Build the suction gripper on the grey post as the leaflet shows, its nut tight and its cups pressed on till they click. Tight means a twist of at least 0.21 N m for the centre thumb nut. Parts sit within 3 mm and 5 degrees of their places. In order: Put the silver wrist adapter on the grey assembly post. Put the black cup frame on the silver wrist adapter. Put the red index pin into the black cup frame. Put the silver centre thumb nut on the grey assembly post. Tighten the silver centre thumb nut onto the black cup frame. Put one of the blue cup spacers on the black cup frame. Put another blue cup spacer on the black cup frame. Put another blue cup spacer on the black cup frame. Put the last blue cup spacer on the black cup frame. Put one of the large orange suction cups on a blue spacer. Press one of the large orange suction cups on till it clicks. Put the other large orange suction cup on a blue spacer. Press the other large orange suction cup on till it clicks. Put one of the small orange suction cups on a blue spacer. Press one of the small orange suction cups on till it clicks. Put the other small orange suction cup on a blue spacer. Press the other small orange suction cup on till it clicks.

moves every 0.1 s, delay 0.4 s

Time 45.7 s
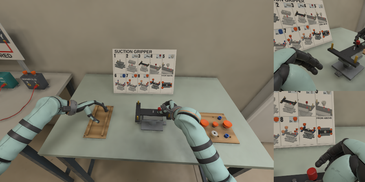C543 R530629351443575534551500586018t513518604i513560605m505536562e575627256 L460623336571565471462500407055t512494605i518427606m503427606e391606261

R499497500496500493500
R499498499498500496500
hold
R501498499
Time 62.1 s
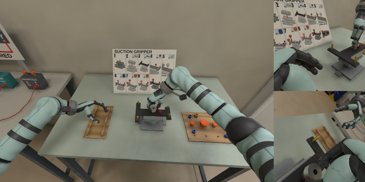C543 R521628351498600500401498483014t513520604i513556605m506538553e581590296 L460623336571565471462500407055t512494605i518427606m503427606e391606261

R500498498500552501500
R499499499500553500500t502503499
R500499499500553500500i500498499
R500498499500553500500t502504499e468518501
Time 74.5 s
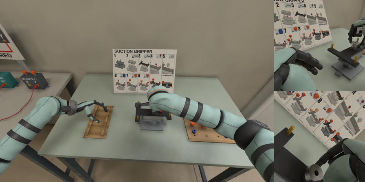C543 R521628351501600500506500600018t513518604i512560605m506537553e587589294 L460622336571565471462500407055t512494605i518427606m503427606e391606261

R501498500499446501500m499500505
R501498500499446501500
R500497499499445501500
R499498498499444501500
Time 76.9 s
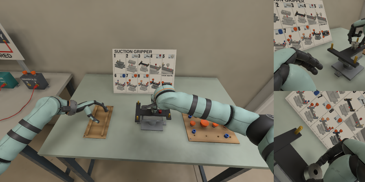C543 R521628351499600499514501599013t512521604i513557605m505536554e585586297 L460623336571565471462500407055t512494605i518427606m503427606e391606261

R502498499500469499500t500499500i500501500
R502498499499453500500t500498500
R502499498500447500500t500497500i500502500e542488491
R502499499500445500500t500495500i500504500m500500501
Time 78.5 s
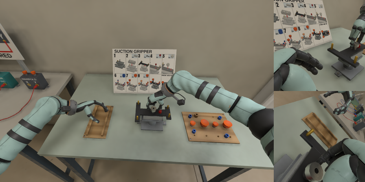C543 R521628351500600501401500486023t512515604i513564606m505536562e585579300 L460622336571565471462500407055t512494605i518427606m503427606e391606261

R502499498500531499500t500504500
R503499498501547500500t501509498i501490497
R502499498501554501500t502520494i503480493m500500498
R501498499500555501500t503525491i504473489m500500497
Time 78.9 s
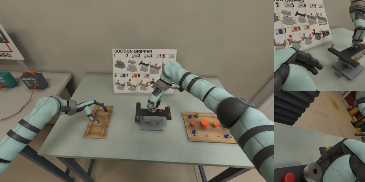C543 R521628351499600500422499437019t513517604i513561606m505536562e571576304 L460623336571565471462500407055t512494605i518427606m503427606e391606260

R501498499500555501500t503521493i503476491
R500498499501555501500t503521493i503475491m500500497
R500498498501554501500t502519494i503478492m500500497
R501498498501555501500t502514496i503484495
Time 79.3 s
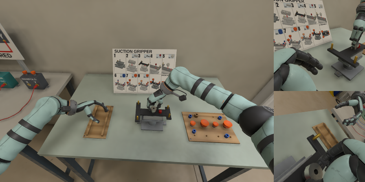C543 R521628351501600500400501505012t512522604i514557605m505536561e593579297 L460622336571565471462500407055t512494605i518427606m503427606e390606261

R500498499501555501500t501510498i502488497m500500497
R500498499501556501500t502506499i502491498
R500498499501556500500t501504499i501494498m500500498
R500498499501555499500t501502499i500495499m500501499
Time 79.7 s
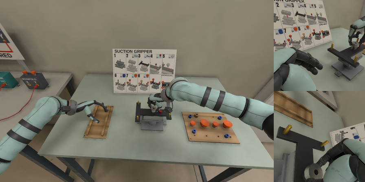C543 R521628351501600499436501576011t512522604i512557605m506536557e598577294 L460622336571565471462500407055t512494605i518427606m503427606e391606261

R500498499501555499500i500496499m500501500
R500498499501552499500i500495499m500501502
R500497499501532498500t502508499i501491498
R500497499501511498500t503515497i502485496m500500501
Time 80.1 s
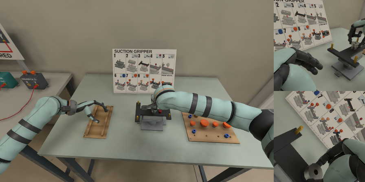C543 R521628351499600499514501599013t512521604i513557605m506536555e585582299 L460622336571565471462500407055t512494605i518427606m503427606e391606261

Rt503518495i503482494m500500498
Rt503517496i502483495
Rt503513497i502486496
Rt502510498i501489497m500500498
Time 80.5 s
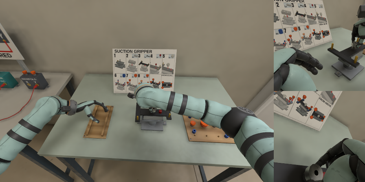C543 R521628351500600500567500575014t512521604i513557605m506537556e574583301 L460622336571565471462500407055t512494605i518427606m503427606e391606260

R501498499500496500500t501505499i501494499m500500499
R501498499500489500500t500501500i501500500m500500501
R501498499500476500500t500499500i501501500
R501499499499459500500t499499500i500501500
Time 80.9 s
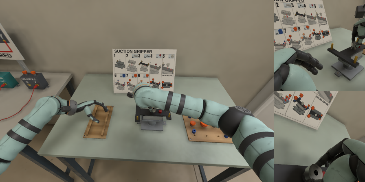C543 R521628351500600500567499574013t512521604i513556605m506537554e573583301 L460622336571565471462500407055t512494605i518427606m503427606e391606261

R501499498499449500500t499498500i500502500e541493489
R502498498500445501500t499497500i500502500
R502498499500444501500t499496500i500504500
R502499499500445501500t500497500m500500502
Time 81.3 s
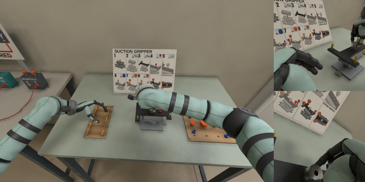C543 R521628351501600500544500590015t513520604i513559606m506537554e582583299 L460622336571565471462500407055t512494605i518427606m503427606e391606261

R501499499499445501500m500499504
R501499499499445501500t501499500m500500505
R502498500500446501500m500500505
R501497501500446501500m500500504
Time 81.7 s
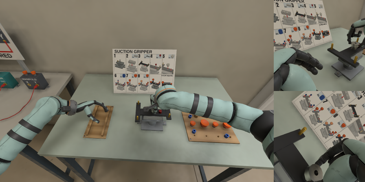C543 R521628351501600500464501593020t512516604i513562606m506537555e597579295 L460623336571565471462500407055t512494605i518427606m503427606e391606261

R500498500499445502500
R499498499498445501500
R499498498499445501500
R499498498499444500500
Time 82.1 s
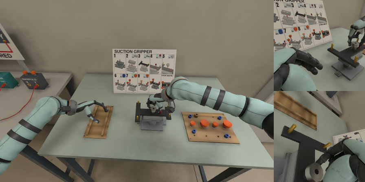C543 R521628351502600500411501546022t512515604i513563606m506537559e598576295 L460623336571565471462500407055t512494605i518427606m503427606e391606261

R499497498499461500500t500505500i499495500
R499497497500491500500
R501498497500520499500t500505500i500495500
R503499498500541499500t501505499i501494499
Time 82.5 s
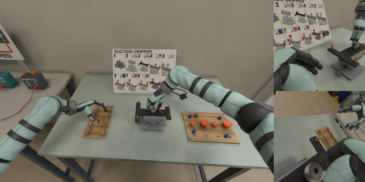C543 R521628351499600500410500456022t513515604i513563606m506537562e575576303 L460623336571565471462500407055t512494605i518427606m503427606e391606261

R503499498500551500500t502515497i502485496m500500498
R502498498501555501500t502518495i502482494m500500497
R501499499501556501500t501514496i502483495
R501499499500555501500t501512497i502485496m500500497
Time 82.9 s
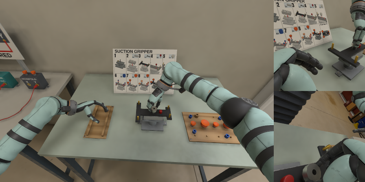C543 R521628351501600500410500456016t512519605i513558606m506537562e582577301 L460623336571564471462500407055t512494605i518427606m503427606e391606260

R500498499500554501500t501508498i502489497m500500497
R500498499501553501500t501506499i501491498
R500498499501553501500t501503500i501494499m500500497
R500498499501554501500t501503500i500496499
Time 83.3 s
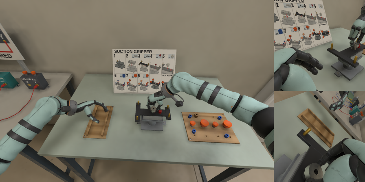C543 R521628351501600500403501526012t513522604i512557605m506537559e595577296 L460622336571565471462500407055t512494605i518427606m503427606e391606261

R500498499502555500500t501502500m500500499
R500498499502556500500t501502500i500497500m500500501
R500498499501556500500t501501500i500498500m500500503e458504515
R500498499500556499500
